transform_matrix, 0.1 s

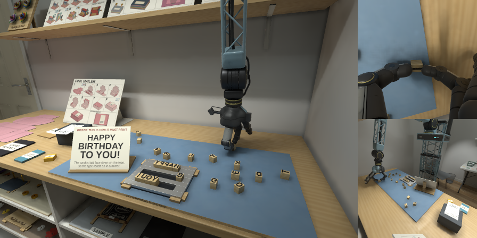R 722 -218 30, 13 -5 -99, 91 -40 14, 17, tips 0 -22 157, 30 115 164, 0 18 160, -30 118 163. Camera 16 -167 374, 92 22 -31, 23 -97 -3
matrix: 0.406 0.905 0.128 0.722 0.914 -0.402 -0.053 -0.218 0.003 0.139 -0.990 0.030; gripper: 0.017; thumb: 0.000 -0.022 0.157; index: 0.030 0.115 0.164; middle: 0.000 0.018 0.160; ring: -0.030 0.118 0.163

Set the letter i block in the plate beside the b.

matrix: 0.406 0.905 0.128 0.721 0.914 -0.402 -0.053 -0.217 0.003 0.138 -0.990 0.045; gripper: 0.013; thumb: 0.000 -0.021 0.157; index: 0.030 0.114 0.165; middle: 0.000 0.015 0.159; ring: -0.030 0.119 0.162
